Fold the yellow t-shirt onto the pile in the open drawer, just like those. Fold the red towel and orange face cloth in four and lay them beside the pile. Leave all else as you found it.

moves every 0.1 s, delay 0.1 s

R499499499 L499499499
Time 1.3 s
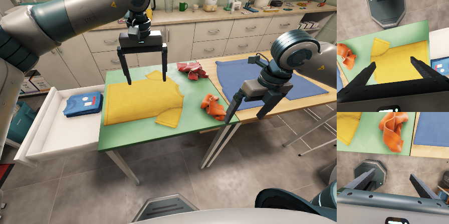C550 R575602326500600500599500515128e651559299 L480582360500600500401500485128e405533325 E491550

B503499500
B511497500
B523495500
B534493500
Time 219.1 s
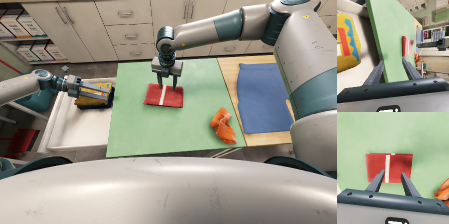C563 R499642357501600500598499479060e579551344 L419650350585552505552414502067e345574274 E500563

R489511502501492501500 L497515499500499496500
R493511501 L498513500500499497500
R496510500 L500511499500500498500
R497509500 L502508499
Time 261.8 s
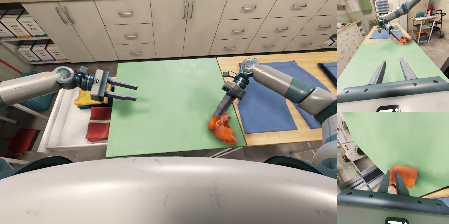C563 R564652319454562437575565509014e641594292 L465625337591542503504500400050e345572278 E500563

R500499499500500500495
hold
hold
hold
R500499500500500500497
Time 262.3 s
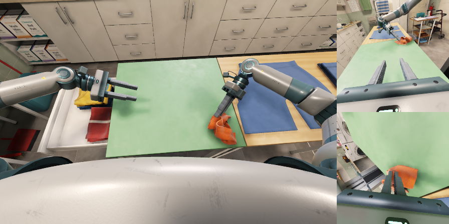C563 R564652319454562437575565509009e641594292 L465625337591542503504500400050e345572278 E500563

hold
R500499499500500500497
hold
hold
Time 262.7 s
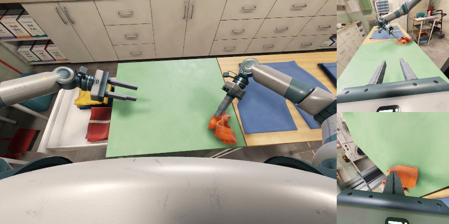C563 R564652319454562437575565509003e641594292 L465625337591542503504500400050e345572278 E500563

R500499499500500500504 L500499499
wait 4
R500497499500502499500
R500493500500503498500
R500489500500505497500
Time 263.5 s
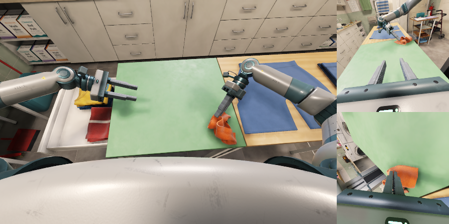C563 R564651319453563438576565508003e642594292 L465625337591542503504500400050e345572278 E500563

R500487500500506497500
R500486500500507496500
R499485500500508496500
R499483501500509495500
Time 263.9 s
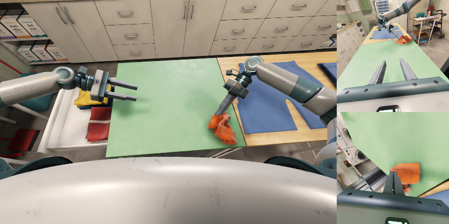C563 R563647320452565441579561503003e644591290 L465624337591542503504500400050e345572278 E500563

R498482501500509495500
R499481501500510494500
R498480501500510494500
R498479502500511494500
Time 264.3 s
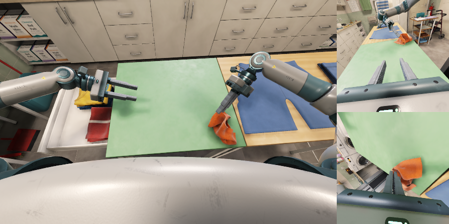C563 R563641320450568447583556494003e647587288 L465625337591542503504500400050e345572278 E500563

R498478502500511494500
R498477502500512493500
R498476502500513493500
R498474503500513492500e508481498
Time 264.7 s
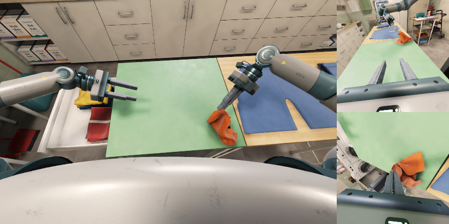C563 R562634321449572454585549483003e650582287 L465625337591542503504500400050e345572278 E500563

R497473504500514492500
R496473504499515491500
R494472505500516491500
R492471505500517491500
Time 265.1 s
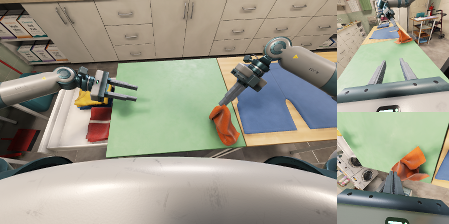C563 R561626323449577462586540468003e653577286 L465625337591542503504500400050e345572278 E500563

R491470507500517490500
R489470508500517490500
R487470509500517490500
R485469509500518490500
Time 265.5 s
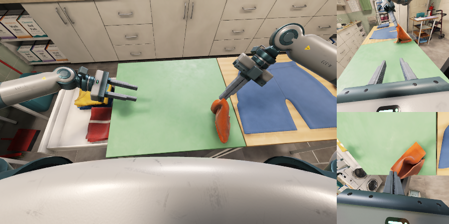C563 R558616326452583472582531452003e653572289 L465625337591542503504500400050e345572278 E500563

R484469509500518490500
R483469510500518489500
R483470510500518489500
R483470510500518489500
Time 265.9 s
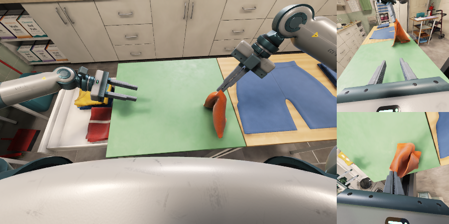C563 R552606329458589481574521436003e649567297 L465625337591542503504500400050e345572278 E500563

R483471510500518490500
R484471509500518490500e480478531
R485472509500517490500
R486473509500517490500
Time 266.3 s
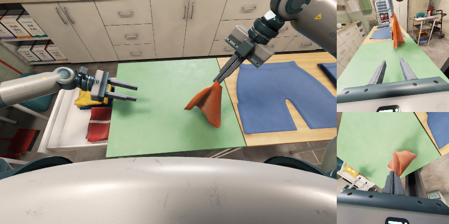C563 R547597333466593489561513422003e643560307 L465625337591542503504500400050e345572278 E500563

R485475508500516491500
R485476508500515491500
R485476508500514491500
R486477508500514491500
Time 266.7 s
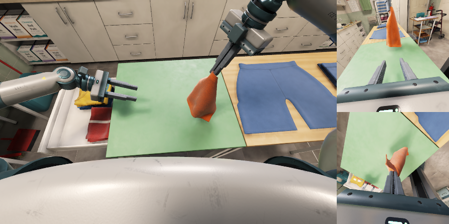C563 R542589336475597494548507412003e635553316 L465625337591542503504500400050e345572278 E500563

R486477508500514492500
R487479507501514492500
R487480507501513493500
R487481506501512493500e476469516
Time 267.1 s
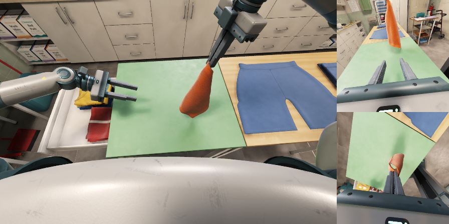C563 R537582339484599498534503406003e626545324 L465625337591542503504500400050e346572278 E500563

R488482506500511493500e480464512
R488483506500511494500e480464510
R489484506500511494500e481466508
R490485505500510495500e480469507
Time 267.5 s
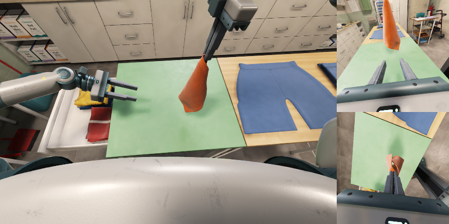C563 R533576341491600499522501402003e619533328 L465625337591542503504500400050e346572278 E500563

R491486505501509495500e482470505
R492487504501508495500
R492488504501508496500
R493490503500507496500e484484505
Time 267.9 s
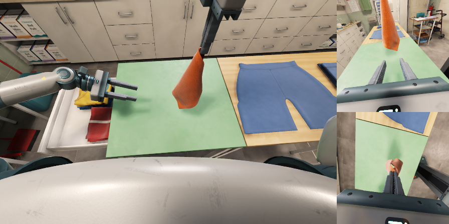C563 R530572343497600500512501401003e613524330 L465625337591542503504500400050e346572278 E500563

R494491503500506497500e486484503
Re491487501
hold
R501499499500501500500
